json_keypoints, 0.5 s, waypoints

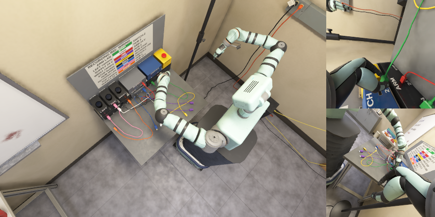R 399 -368 237, 0 0 -100, 27 96 0, 13, tips 12 21 105, 13 57 105, 5 36 62. L 624 -13 138, 58 -3 -82, 7 100 1, 6, tips 13 -27 104, 13 -52 106, 5 -38 53. Base. Camera 198 557 1304, 19 -29 -94, -74 -67 6
{"right": {"points": [399.0, -368.6, 356.6, 394.5, -383.9, 236.6, 403.2, -352.3, 236.7], "thumb": [12.1, 21.4, 104.6], "index": [12.8, 57.2, 105.4], "middle": [5.4, 36.3, 62.4]}, "left": {"points": [554.3, -8.8, 236.3, 624.6, -0.1, 138.5, 622.7, -25.6, 138.3], "thumb": [12.9, -26.9, 104.4], "index": [12.8, -52.0, 105.6], "middle": [5.1, -38.2, 52.7]}, "base": [0.0, 0.0, 0.000]}

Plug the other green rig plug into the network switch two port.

{"right": {"points": [399.1, -368.6, 356.5, 394.6, -384.1, 236.4, 403.4, -352.3, 236.5], "thumb": [12.2, 21.1, 104.7], "index": [12.7, 57.7, 105.4], "middle": [5.4, 36.6, 62.2]}, "left": {"points": [579.0, -10.8, 238.3, 649.6, -5.8, 140.8, 648.1, -25.8, 140.8], "thumb": [14.0, -38.9, 100.4], "index": [14.8, -39.9, 101.5], "middle": [5.0, -37.4, 53.4]}}
